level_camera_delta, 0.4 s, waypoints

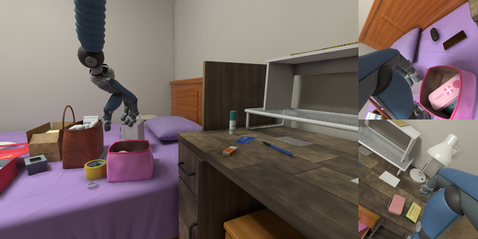R 206 -88 7, 0 100 0, 93 0 36, 154, tips 26 -17 196, 37 167 199, 7 168 200, -22 168 194. L -276 161 774, -27 95 18, -55 0 -84, 92, tips 27 -16 198, 37 -134 200, 7 -134 199, -22 -134 194. Camera 941, 0 18 98, 100 1 0

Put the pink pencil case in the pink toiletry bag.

R500500499 L501499499500500500499t500500500i500500500m500500500r500500500
